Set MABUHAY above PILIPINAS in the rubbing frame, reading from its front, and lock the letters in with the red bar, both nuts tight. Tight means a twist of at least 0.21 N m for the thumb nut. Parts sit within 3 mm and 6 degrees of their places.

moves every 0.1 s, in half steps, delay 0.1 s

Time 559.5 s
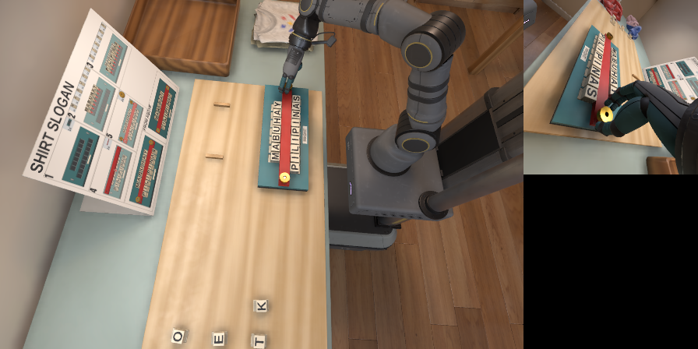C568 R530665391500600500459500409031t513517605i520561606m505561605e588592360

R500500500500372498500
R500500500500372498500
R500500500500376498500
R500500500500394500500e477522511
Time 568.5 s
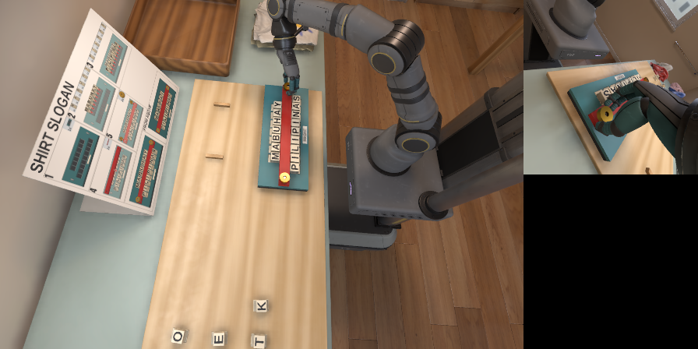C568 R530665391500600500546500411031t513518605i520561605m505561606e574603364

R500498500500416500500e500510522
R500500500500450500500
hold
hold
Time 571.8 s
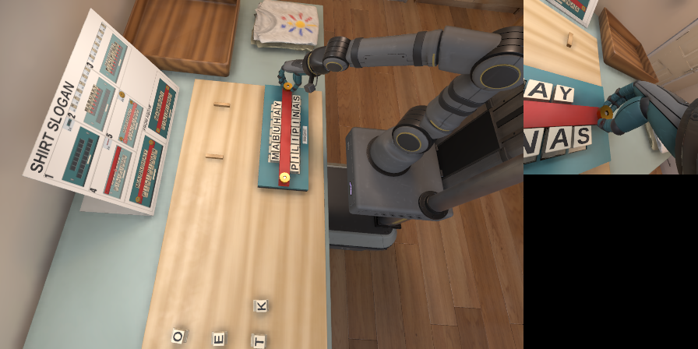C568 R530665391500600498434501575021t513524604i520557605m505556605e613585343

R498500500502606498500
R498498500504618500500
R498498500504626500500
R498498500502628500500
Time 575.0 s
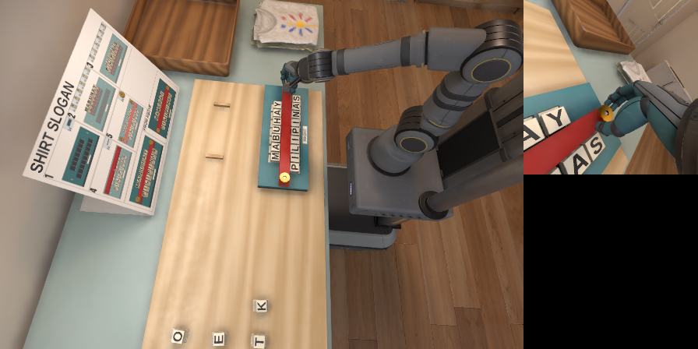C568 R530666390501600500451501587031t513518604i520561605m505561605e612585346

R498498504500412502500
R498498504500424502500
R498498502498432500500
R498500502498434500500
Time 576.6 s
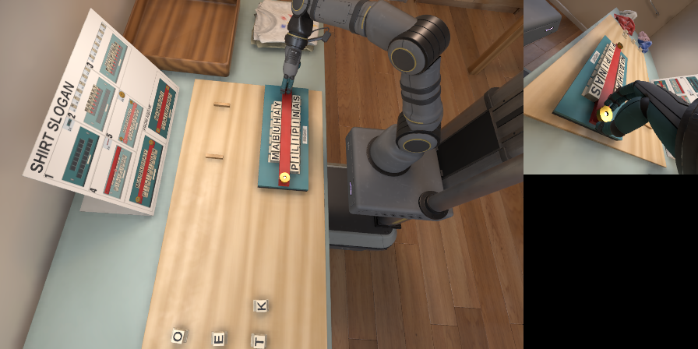C568 R530665391500600501486501401030t513518604i520561605m505561605e580597361

R498500500498392500500
R498500500498416500500
R500500500500450498500e487516509
hold
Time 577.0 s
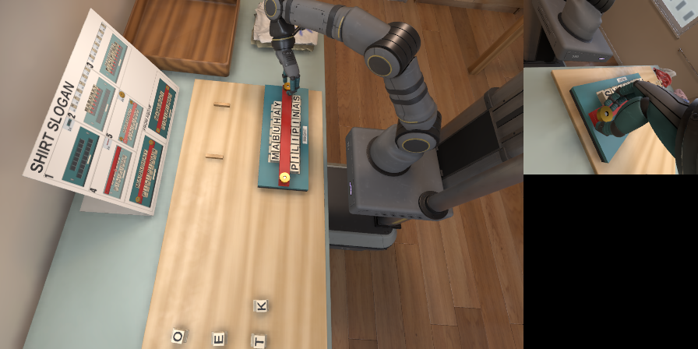C568 R530665391500600499539500408030t513518604i520561605m505561605e574602363

hold
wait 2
Rt500505500i500495500m500495500
R500500498500502500500
R498500498500504500500t500505500i500495500m500495500
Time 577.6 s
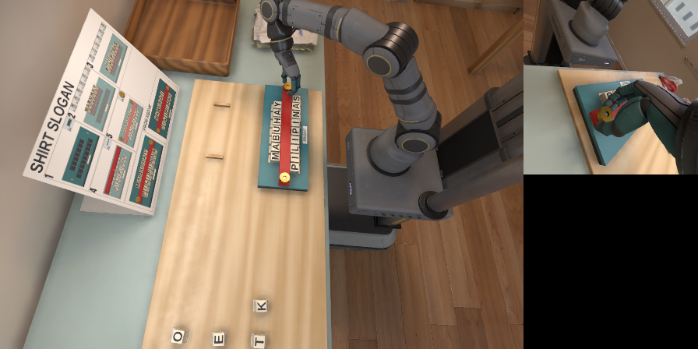C568 R530666391500600500543500410026t513520604i520558605m505559605e574603364

R498500500500506500500t500499500i500495500m500495500
R500498500500508500500i500499500m500494500
R500500500500514500500t500504499i499498499m500498499
R500500502500532500500t501510498i499497499m500498498
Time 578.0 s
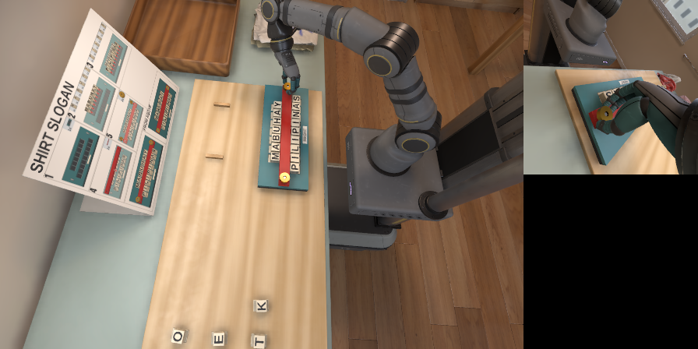C568 R530665391500600500541500409023t513520605i520556606m505555606e574603364

R500500502500554500500
R500500502500582500500t501507499i500498500
R500498500500604500500t501505499m500497499
R500498500500616500500
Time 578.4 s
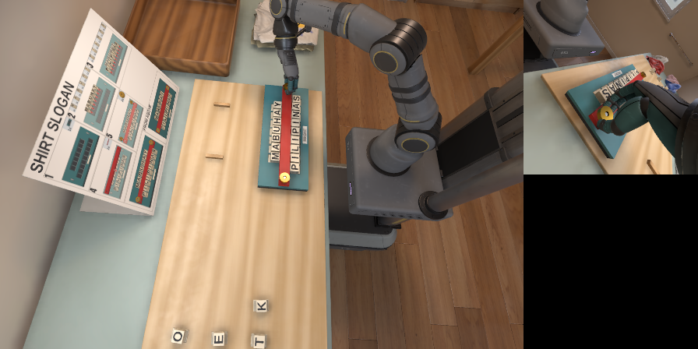C568 R530666391500600500504500400022t512522604i520556606m505556605e580598363

R500498500500620500500i499497499
R500500500500622500500t501506499m500496499
R500500500500622502500t501507499i499496499
R500500500500622502500t501509498
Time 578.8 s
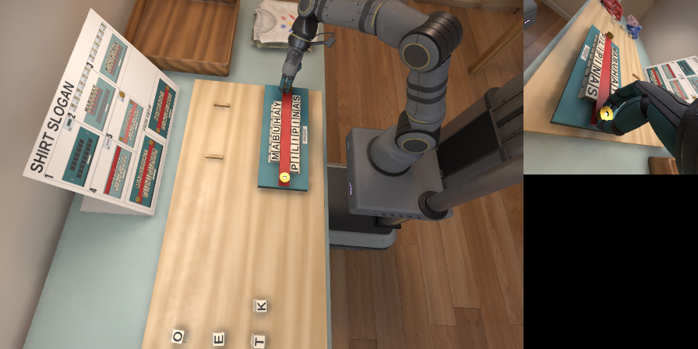C568 R530666391501600500435500424022t512521604i520555605m506556605e594589357

R500498502500620500500
R500500502500618500500t502508498
R500500502500612498500m499495498
R500500500502598500500
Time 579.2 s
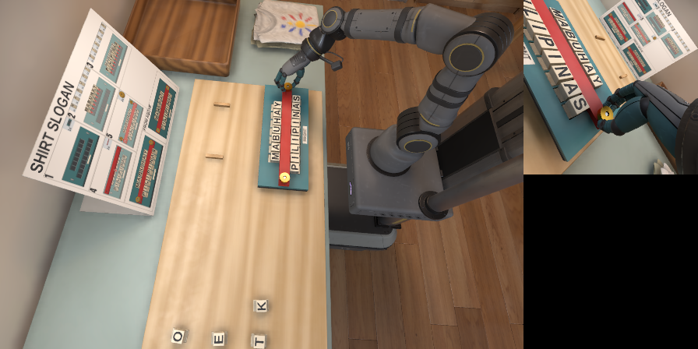C568 R530666391500600499401500489021t512522604i520556605m506556606e611585351

R500500500502582500500
R500500500502570500500
R498500500500564500500
R498500500502562500500
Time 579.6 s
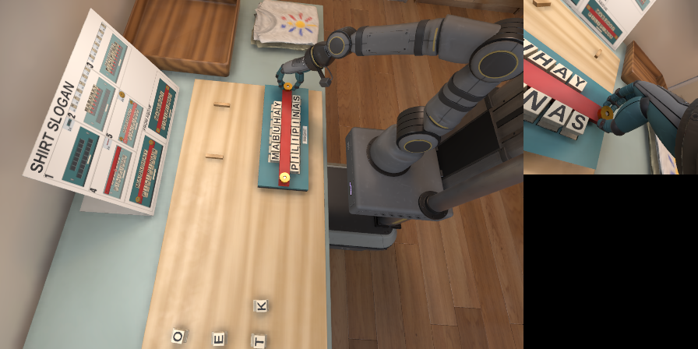C568 R530666391500600499408500539021t513523604i520556606m505556605e616585347

R500500500502562498500
R500500502502568498500
R500500502500578498500
R500500502502596498500
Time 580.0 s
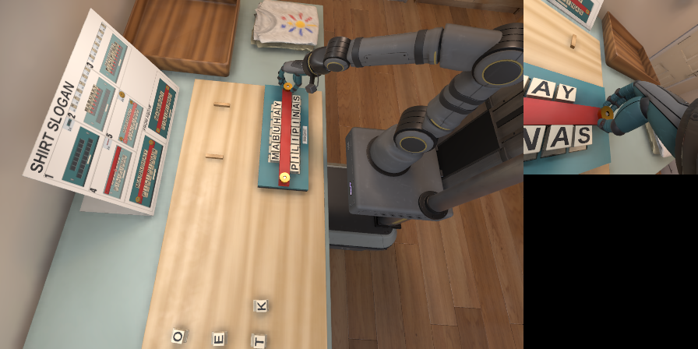C568 R530666391500600499431501572021t513523604i520556606m505557605e614585345

R500500502502606498500
R500498502504600498500
R500498502502580498500
R500498502502550498500
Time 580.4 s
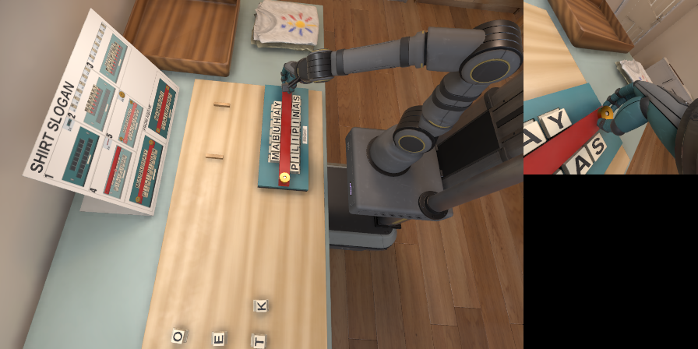C568 R530666391499600499484501599021t514523604i520556606m505557605e605586349

Rt500504499m500495498
Rt500505499
Rt500506499
hold
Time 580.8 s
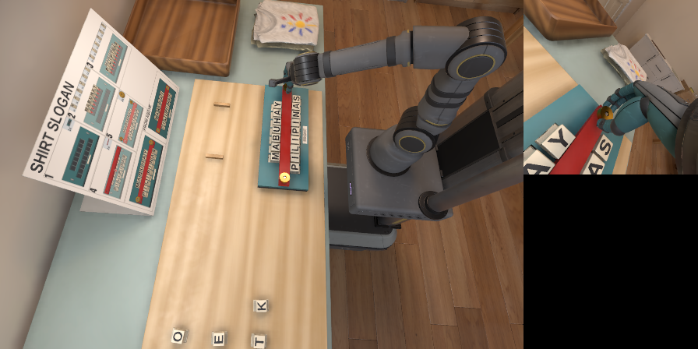C568 R530666391500600500500500600021t513522604i520556606m505556605e603586350

R500500500500502500500t500510498i499494498m500494498
R500500502500510500500t501519494i499490496m500490496
R500500502500520500500t502527490i498485495m499485494
R502498502500532498500t503527489
R502498502500540498500t503527489m499485494
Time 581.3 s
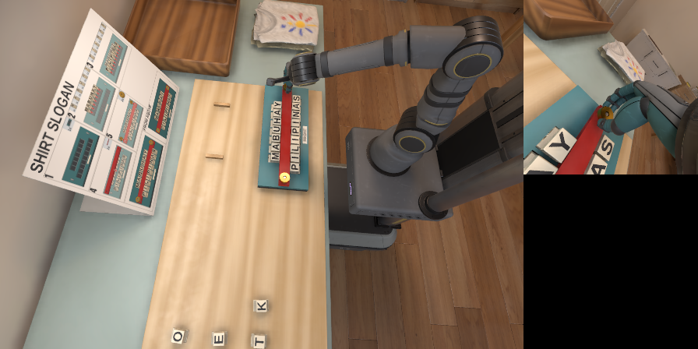C568 R529666391500600500510500599019t513523604i521554605m505555605e600587351

R502498502500546498500
R502498502500548500500
R502498502500548500500
R502498500500548500500
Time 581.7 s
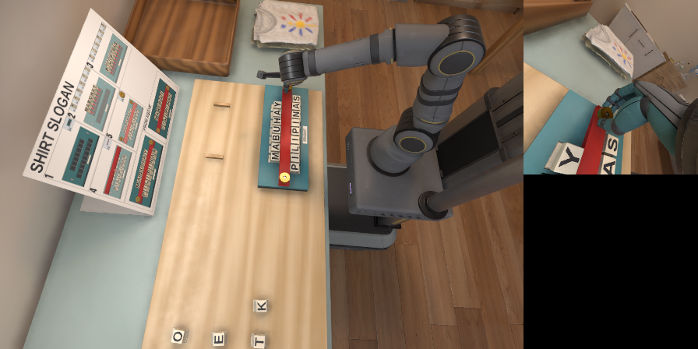C568 R529666391500600500538500593018t512523604i521554605m505555605e594589354

R502500500500548498500
R502500500500548498500
R502500500500550498500
R502498500500550500500
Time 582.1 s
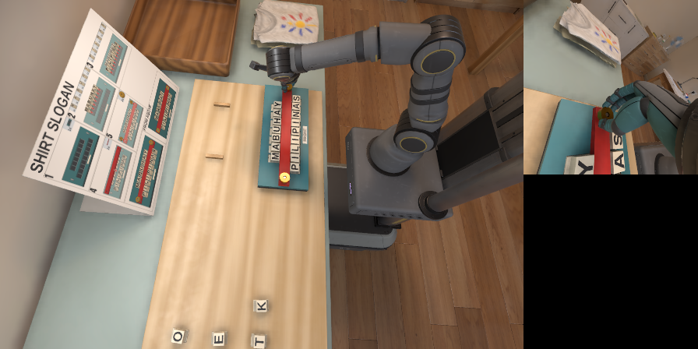C568 R529666391500600500560500580018t510524604i521553605m505556606e589591356

R504498500498550500500t507527489m500484493
R504498498498546500500
R504500498498538498500
R502500498500528498500t510528488
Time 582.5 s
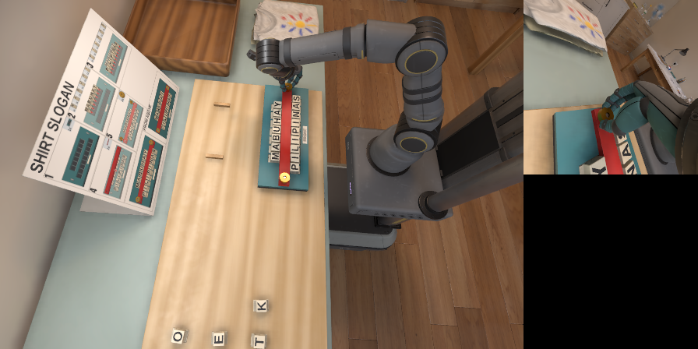C568 R529666391500600500582500557018t508524604i521552605m507556606e583595358

R502498498500520500500
R502498498500518500500
R504498498498518500500t512528489m498483492
R504500496498518498500
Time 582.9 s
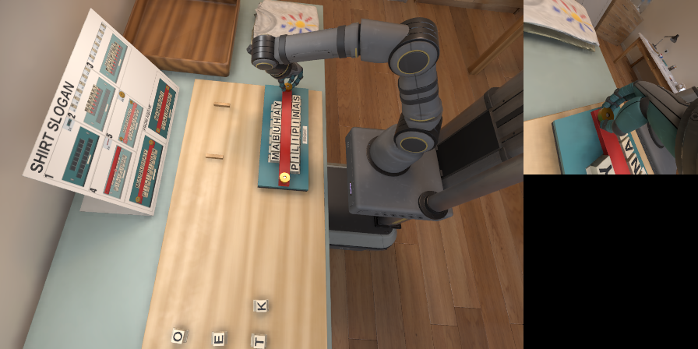C568 R529666391500600500588500548018t508524604i521552605m507556606e581596359

R500498500500496500500t513528489
hold
Rt514528488m497482492
hold
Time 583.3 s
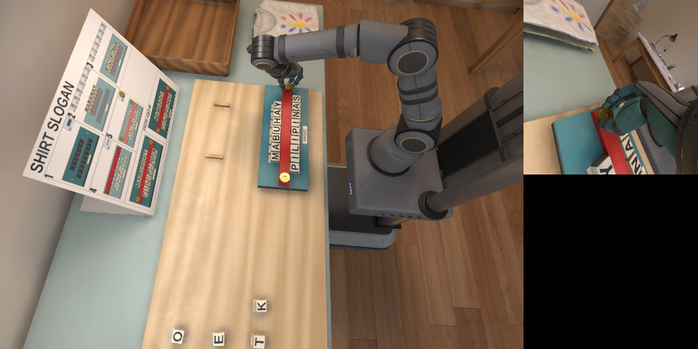C568 R529666391500600501587500549018t510523604i521552605m507556606e581596359

hold
Rt508519494i498492497m499488495
Rt502505499i499498499m500497499
R502496498t499499500i500501500m501500500
Rt500499500i500501500m500501500
R500494498t500499500i500502500m500502500
R500490500t501498500i500502500m500502500
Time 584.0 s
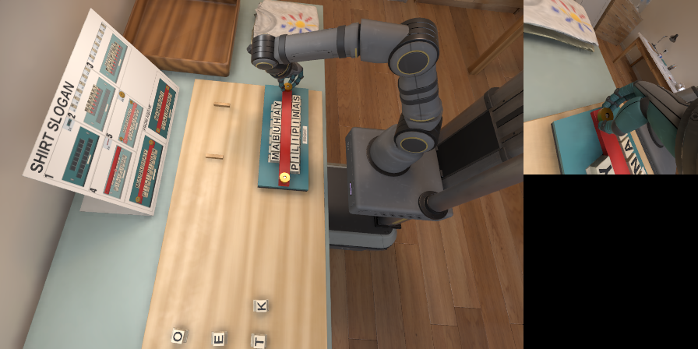C568 R529665391500600501587500549023t510521604i521554605m507558606e581596359

R500478500t501494500i500507500m500506500
R502462500t502489500i500514500m499510500
R510448495500494500500t502488500i499515500m499511499
R519438488500484500500t502492500i499510500m499507499
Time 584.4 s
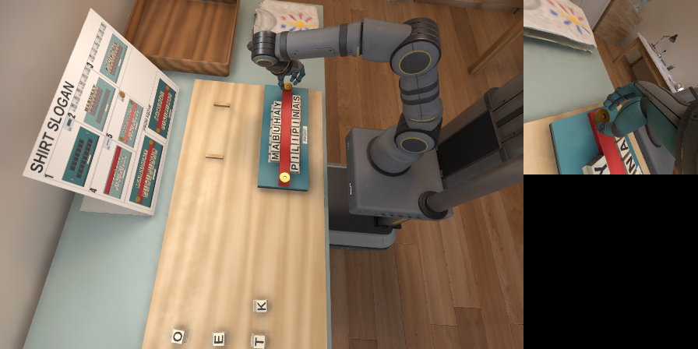C568 R530661391500600500587500549039t511514605i521564605m506566606e583595358

R536434476500472500500i499504500
R553432468500460500500
R570432460500448500500
R580436455500440498500
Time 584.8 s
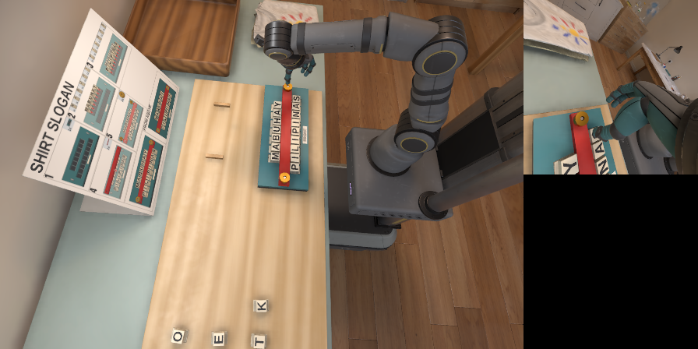C568 R537649387499600501576500565050t513508604i520571605m506571605e597588351

R576452458500440498500
R567470465500448498500
R550486475498460498500
R534494482498474498500
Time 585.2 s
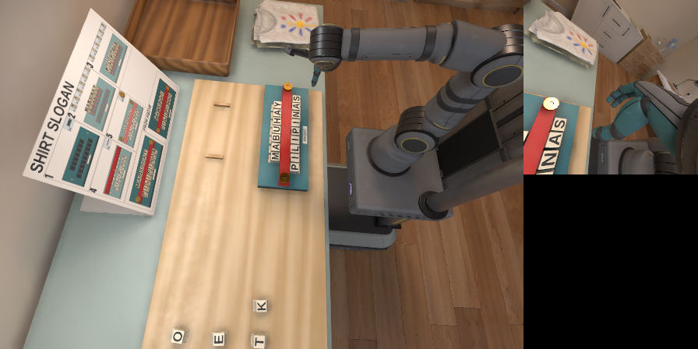C568 R550641380499600501549500587050t513508604i520571605m506571605e618585342

R517498492500486498500
R508500497500494498500
hold
hold
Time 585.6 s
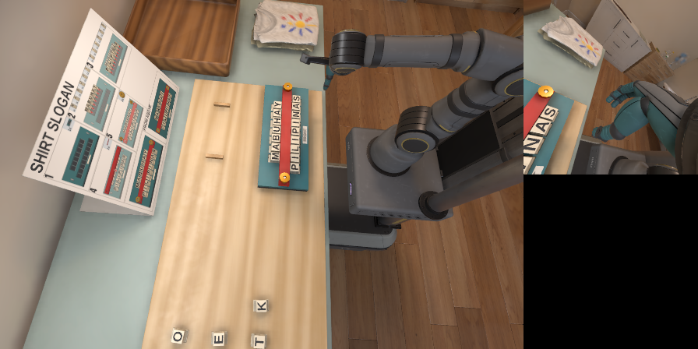C568 R554641378500600500541500591050t513508604i520571605m506571605e622586340

hold
hold
R498500502
hold
R496500502
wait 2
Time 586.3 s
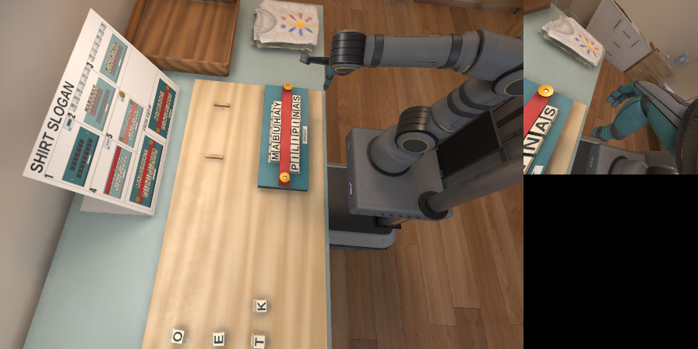C568 R553641378500600500541500591050t513508604i520571605m506571605e622586341

hold
hold
hold
hold
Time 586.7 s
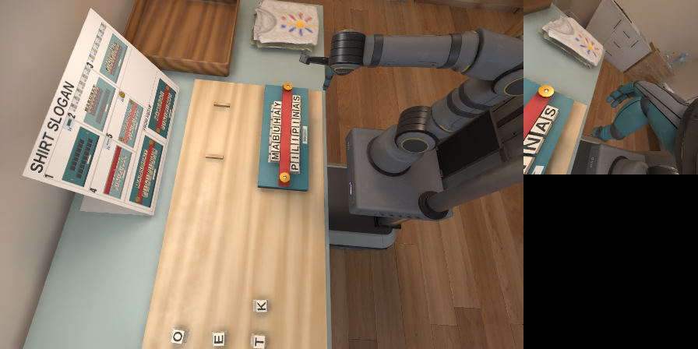C568 R553641378500600500541500591050t513508604i520571605m506571605e622586341

hold
hold
hold
hold
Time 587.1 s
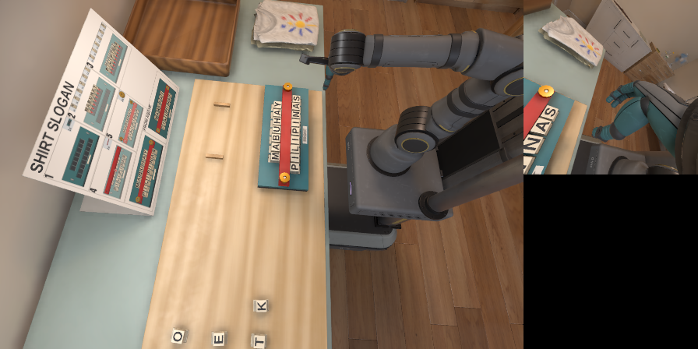C568 R553641378500600500541500591050t513508604i520571605m506571605e622586341

done
